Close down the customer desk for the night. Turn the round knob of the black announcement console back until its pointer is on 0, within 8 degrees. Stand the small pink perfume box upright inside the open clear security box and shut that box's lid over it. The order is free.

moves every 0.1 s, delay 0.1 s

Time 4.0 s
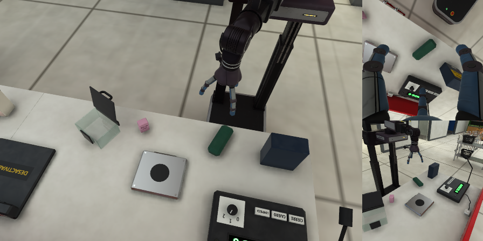C555 R543668394500600500598500479142t500418647i571541647m429541647e555606416

hold
R500500498498502498500t500506500i495497500m505497500
R500500494496505495500t500512500i490494500m510494500
R500499490493509492500t500511500i490494500m510494500
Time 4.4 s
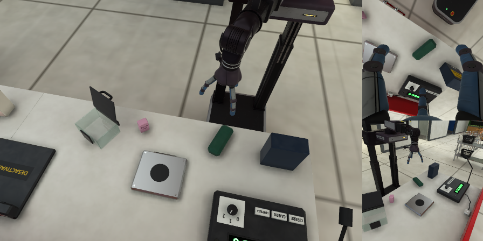C555 R543668394500600500598500479142t500420647i569540647m431540647e555606416

R500497486491512489500t500509499i491495499m509495499
R500496483489515486500t500506500i491495500m509495500
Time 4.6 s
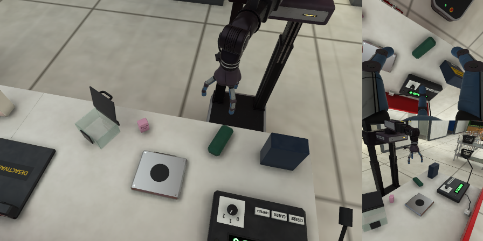C555 R543668393504600497597496475126t500429647i561535647m439535647e554606416

R500493481487516485500t500505500i490495500m510495500
R500491479487518484500t500506500i490494500m510494500
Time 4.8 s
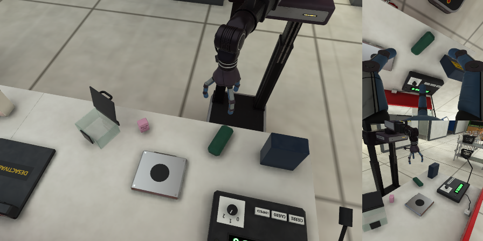C555 R543667391509599491594488469115t500433647i556532647m444532647e551606417

R500489479487518484500t500507500i490494500m510494500
R500487478488519484500t500508500i490494500m510494500
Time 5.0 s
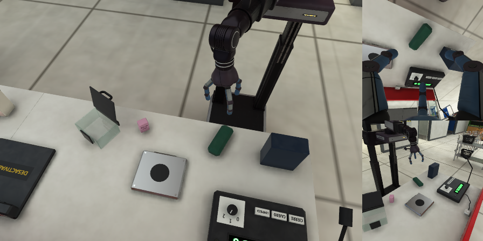C555 R543666387516597483590478462103t500437647i550529647m450529647e547606418

R500486477488519485500t500508500i490494500m510494500
R501485477488520485500t500508500i490494500m510494500
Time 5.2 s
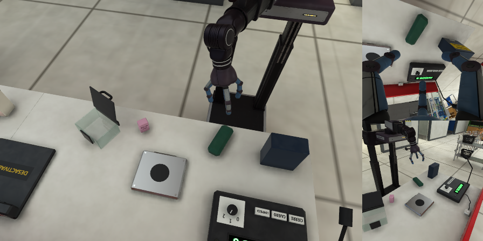C555 R544664384522594475584468455091t500442647i544526647m456526647e544606419

R501483476489520485500t500508500i496497500m504497500
R502482476489521485500t500508500i495497500m505497500
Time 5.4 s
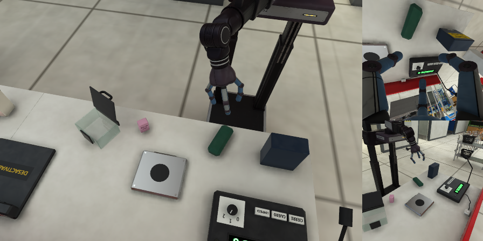C555 R544662380527591467576459449078t500447647i538522647m462522647e542606420

R501482476490521485500t500511500
R502481475490521485500t500503500i495497499m505497499
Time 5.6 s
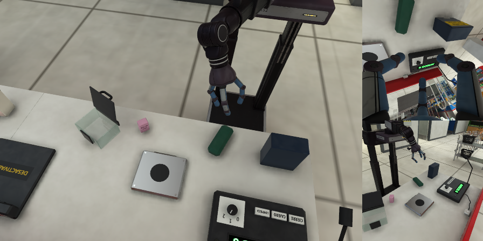C555 R544660376530586459567451444072t500452647i536521647m464521647e541606421

R502481474491521485500t500513497i481489494m519489494
R502481473491521485500t500504500i499500500m501500500
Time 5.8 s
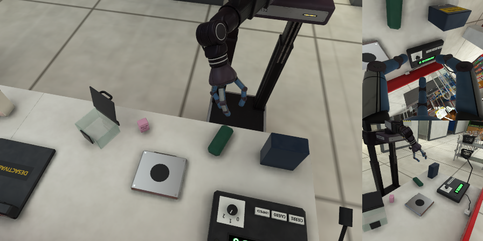C555 R545657372531582452556443440064t500457647i533519647m467519647e540606422

R502482473492522485500t500507499i495498499m505498499
R502482473493522485500t500499501i509505502m491505502
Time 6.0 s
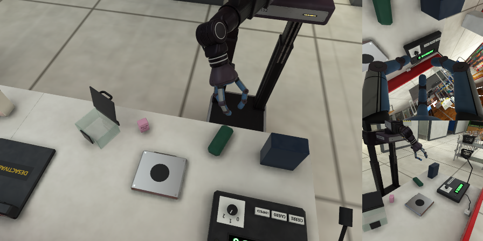C555 R545654368532577445544436437045t500463645i524514644m476514644e540606422

R503483473493523486500
R503484472494523486500t500498501
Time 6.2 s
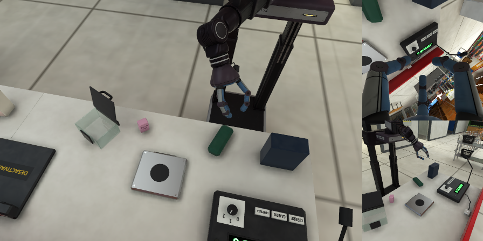C555 R545651364531572438532431435050t500464646i527516645m473516645e541606422

R503484472494523486500
R503485471495523486500
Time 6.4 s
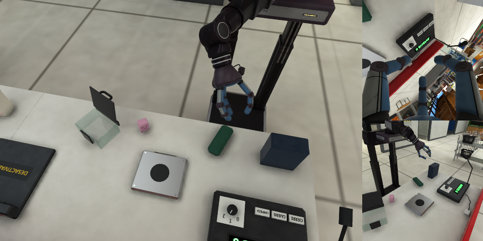C555 R546648359528568433519427434058t500463646i532518646m468518646e543606421

R503486471495523486500
R503488471496524486500
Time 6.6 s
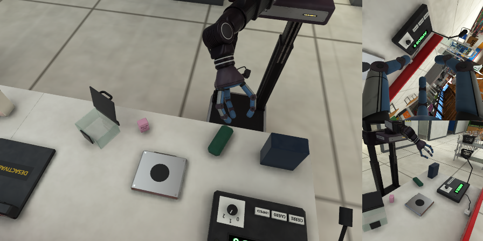C555 R546646355525564428505425435059t500462647i533519646m467519646e545606420

R503489471496524486500
R504490471496524486500
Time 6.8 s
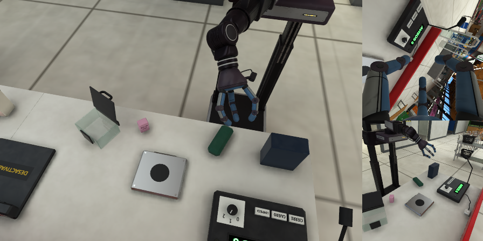C555 R546644350520561424492423436059t500462647i533519646m467519646e548606418

R503491471496524487500
R504492471496523487500
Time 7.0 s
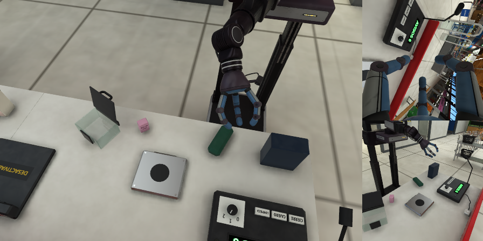C555 R547642346515559420478423439059t500462647i533519646m467519646e551606416

R503493471497523487500
R504494471497523487500
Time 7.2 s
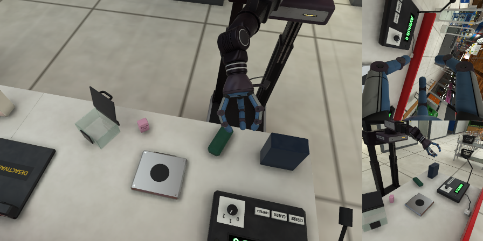C555 R547641342509557418466424444059t500462647i533519646m467519646e554606414

R503494470497524487500
R504495470496524487500
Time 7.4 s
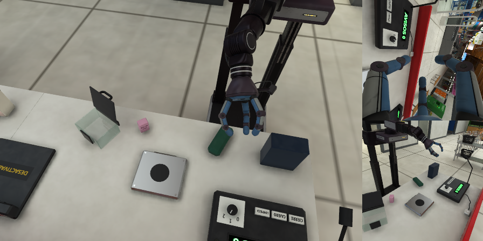C555 R547640337503555417454426450059t500462647i533519646m467519646e557606410

R504495470496524487500
R504496471496524487500
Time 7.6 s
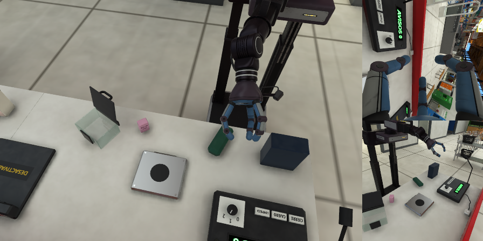C555 R548640333496554416444429457060t500462647i533519646m467519646e561606407

R504496471496524487500
R503497471495524487500
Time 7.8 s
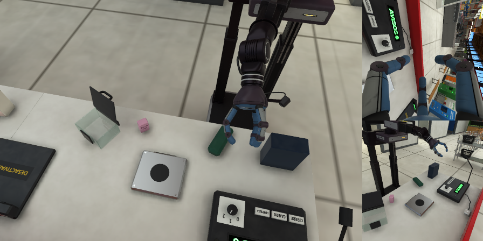C555 R548639328489553416434433466060t500462647i533519646m467519646e565606403

R504497470495524487500
R504497470494524487500
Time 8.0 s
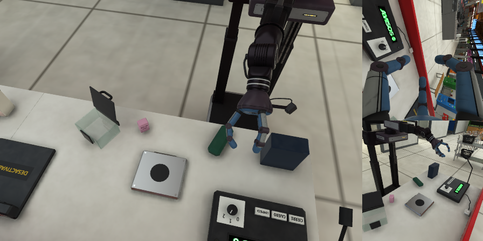C555 R548638324482552417426437476060t500462647i533519646m467519646e568606398

R504498470494523487500
R503498472494522487500
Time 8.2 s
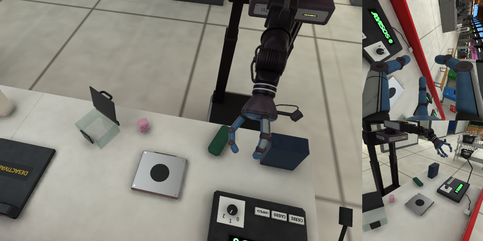C555 R549638319475552418420441487060t500462647i533519646m467519646e572606393

R503499474494520488500
R502499478495517490500
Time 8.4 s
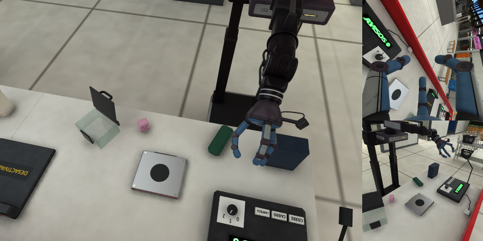C555 R549638315469551420415447499060t500462647i533519646m467519646e575606388

R502499482496514492500
R502499487497510494500
